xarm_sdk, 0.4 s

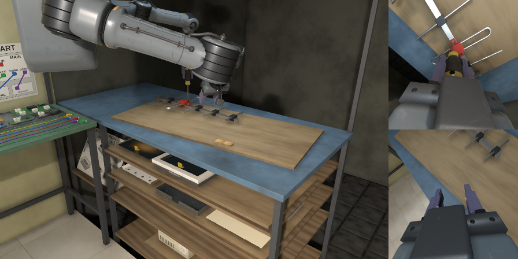R 501 91 211, 0 71 -71, 100 0 0, 50. L 566 575 197, 0 0 -100, -98 22 0, 33. Base. Camera 66 -1032 568, 29 88 -38, 95 -32 0
right.set_servo_cartesian([500.9, 91.1, 211.5, 179.8, -45.1, 89.9])
right.set_gripper_position(455)
left.set_servo_cartesian([565.9, 574.9, 196.8, 179.8, 0.0, -102.5])
left.set_gripper_position(300)
base.move(0.0, 0.0, 0.0)

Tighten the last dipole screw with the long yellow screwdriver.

right.set_servo_cartesian([500.9, 91.2, 211.4, 179.8, -45.1, 89.8])
left.set_servo_cartesian([565.9, 575.0, 196.5, 179.8, -0.2, -51.4])
left.set_gripper_position(209)
base.move(0.0, 0.1, 0.0)
